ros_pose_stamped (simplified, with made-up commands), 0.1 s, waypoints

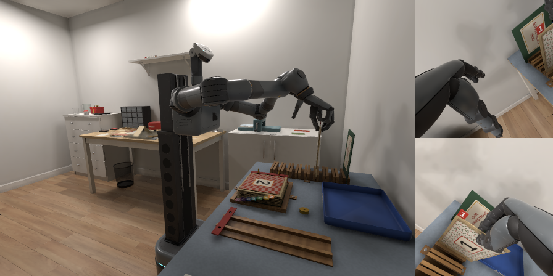R 665 -88 211, 0 0 -100, 100 2 0, 0, tips 17 38 123, 24 54 125, 6 54 124, -13 40 64. L 599 154 232, 0 0 -100, -100 0 0, 96, tips 17 13 122, 29 -106 123, 6 -107 125, -18 -107 121. Base. Camera 655 -1052 348, -46 87 -19, 89 46 -3
right_pose: {position: {x: 0.6648, y: -0.0879, z: 0.2115}, orientation: {x: -0.701, y: -0.713, z: 0.000, w: 0.001}}
right_gripper: {position: 0.0000}
right_thumb: {thumb_x: 0.0168, thumb_y: 0.0380, thumb_z: 0.1230}
right_index: {index_x: 0.0241, index_y: 0.0539, index_z: 0.1249}
right_middle: {middle_x: 0.0056, middle_y: 0.0541, middle_z: 0.1241}
right_ring: {ring_x: -0.0132, ring_y: 0.0402, ring_z: 0.0641}
left_pose: {position: {x: 0.5990, y: 0.1542, z: 0.2324}, orientation: {x: 0.707, y: -0.707, z: -0.001, w: 0.000}}
left_gripper: {position: 0.0960}
left_thumb: {thumb_x: 0.0169, thumb_y: 0.0126, thumb_z: 0.1220}
left_index: {index_x: 0.0291, index_y: -0.1060, index_z: 0.1235}
left_middle: {middle_x: 0.0056, middle_y: -0.1069, middle_z: 0.1246}
left_ring: {ring_x: -0.0180, ring_y: -0.1070, ring_z: 0.1210}
base: {forward: 0.0000, left: 0.0000, turn_left: 0.000}

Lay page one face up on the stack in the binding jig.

right_pose: {position: {x: 0.6644, y: -0.1049, z: 0.2309}, orientation: {x: -0.701, y: -0.714, z: 0.003, w: -0.002}}
right_thumb: {thumb_x: 0.0198, thumb_y: 0.0615, thumb_z: 0.1127}
right_index: {index_x: 0.0231, index_y: 0.0398, index_z: 0.1187}
right_middle: {middle_x: 0.0056, middle_y: 0.0432, middle_z: 0.1182}
right_ring: {ring_x: -0.0131, ring_y: 0.0402, ring_z: 0.0623}
left_pose: {position: {x: 0.5986, y: 0.1551, z: 0.2325}, orientation: {x: 0.707, y: -0.707, z: 0.000, w: 0.000}}
base: {forward: 0.0000, left: 0.0000, turn_left: -0.001}
